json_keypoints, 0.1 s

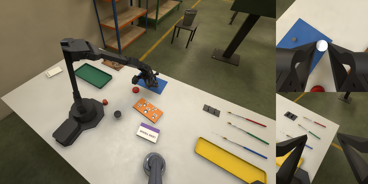R 301 -516 222, 69 25 -69, 45 -89 13, 66. L 423 168 62, 26 -49 -83, -88 -48 1, 24. Camera -94 35 661, 54 28 -79, 47 -89 0
{"right": {"points": [219.3, -545.7, 304.7, 282.3, -478.0, 217.0, 320.7, -554.2, 227.9]}, "left": {"points": [391.6, 227.4, 161.7, 404.0, 157.9, 62.3, 442.2, 178.8, 62.0]}}

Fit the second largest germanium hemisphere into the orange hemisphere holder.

{"right": {"points": [219.4, -545.7, 304.8, 282.6, -478.2, 217.0, 320.9, -554.4, 228.0]}, "left": {"points": [354.6, 239.7, 174.9, 365.1, 169.8, 75.8, 402.1, 186.8, 76.1]}}
